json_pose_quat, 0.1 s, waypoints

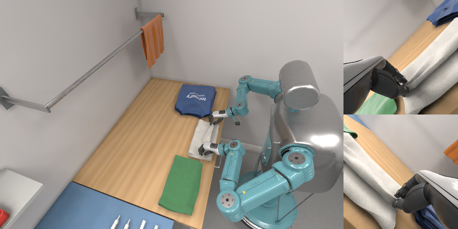R 484 -137 818, 34 2 -94, 94 8 34, 0, tips 16 37 125, 22 52 126, 3 49 124. L 489 113 819, 34 -3 -94, -94 9 -34, 1, tips 15 -36 125, 22 -53 126, 1 -51 126. Base. Camera 420 728 1730, 27 -67 -69, -94 -33 -6
{"right": {"position": [0.484, -0.137, 0.818], "rotation": [0.117, 0.666, 0.726, 0.125], "gripper": 0.000, "thumb": [0.016, 0.037, 0.125], "index": [0.022, 0.052, 0.126], "middle": [0.003, 0.049, 0.124]}, "left": {"position": [0.489, 0.113, 0.819], "rotation": [0.116, -0.662, 0.730, -0.126], "gripper": 0.001, "thumb": [0.015, -0.036, 0.125], "index": [0.022, -0.053, 0.126], "middle": [0.001, -0.051, 0.126]}, "base": [0.000, 0.000, 0.000]}

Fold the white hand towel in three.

{"right": {"position": [0.484, -0.137, 0.819], "rotation": [0.103, 0.669, 0.728, 0.111], "gripper": 0.064, "thumb": [0.015, 0.003, 0.124], "index": [0.020, 0.086, 0.125], "middle": [0.004, 0.087, 0.125]}, "left": {"position": [0.489, 0.114, 0.819], "rotation": [0.102, -0.664, 0.732, -0.113], "gripper": 0.063, "thumb": [0.015, -0.003, 0.124], "index": [0.021, -0.088, 0.125], "middle": [0.003, -0.083, 0.125]}}
